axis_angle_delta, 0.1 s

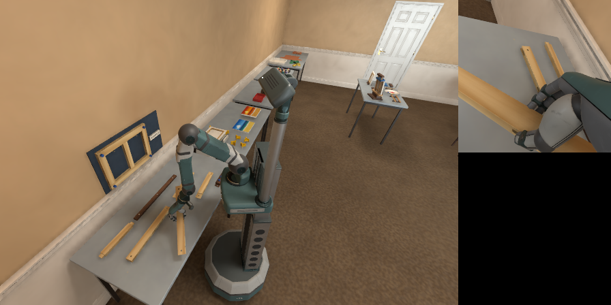R 408 87 168, -18 -1 -98, 97 16 -18, 36, tips 16 17 124, 22 69 125, 4 68 126. Base. Camera 206 870 1268, -8 -79 -61, -100 7 4

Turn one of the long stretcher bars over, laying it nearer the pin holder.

position: -1.0 -0.8 0.0; rotation: -0.41 0.34 0.85 18.9; gripper: 2.1; thumb: 0.3 3.3 -1.0; index: -0.1 -2.2 -0.7; middle: 0.0 -1.3 -0.5
base: 0.0 0.0 0.0
